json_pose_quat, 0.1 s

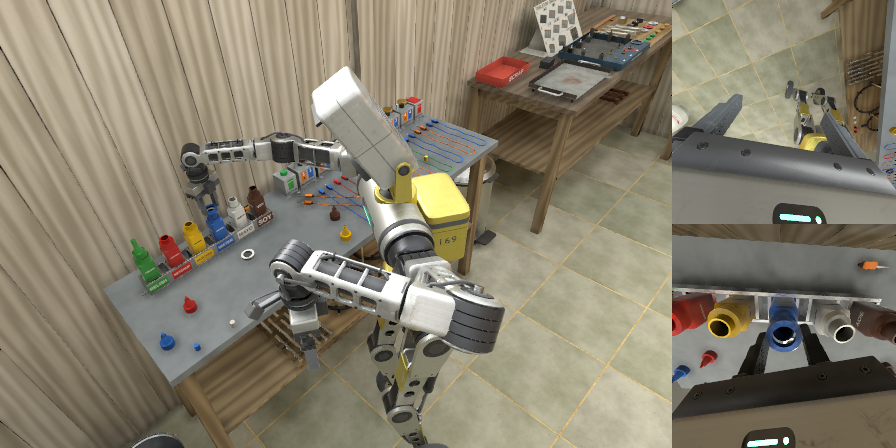R 573 -421 174, -1 0 -100, -65 -76 0, 44. L 302 317 360, 0 0 -100, 0 -100 0, 110. Base. Camera 276 849 1095, -7 -75 -65, -98 17 -9
{"right": {"position": [0.573, -0.421, 0.174], "rotation": [0.002, 0.937, -0.349, -0.002], "gripper": 0.044}, "left": {"position": [0.302, 0.317, 0.360], "rotation": [0.000, -1.000, 0.000, 0.000], "gripper": 0.110}, "base": [0.000, 0.000, 0.000]}

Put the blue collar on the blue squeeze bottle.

{"right": {"position": [0.573, -0.420, 0.157], "rotation": [0.001, 0.937, -0.349, -0.004], "gripper": 0.038}}
